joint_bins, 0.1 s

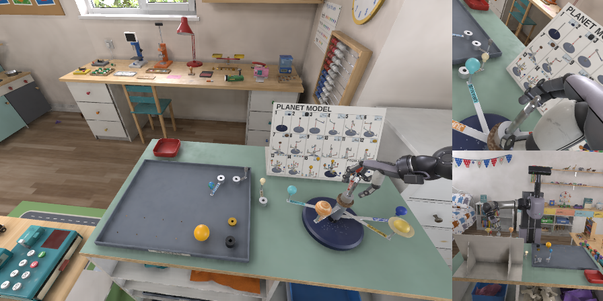R joints 132 97 58 87 -64 -69 -15, 436 -418 995, -7 37 -93, 98 18 0, 40, tips 12 13 104, 20 66 105, 6 66 105, -8 33 55. Torso joints 756. Base. Head -8 41. Camera 134 -15 1437, 75 -10 -65, -14 -99 0

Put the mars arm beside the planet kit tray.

126 129 125 129 129 132 125 129 128 128 128 128 128 128 128 128 128 128 128 128 128 128 128 128 128 128
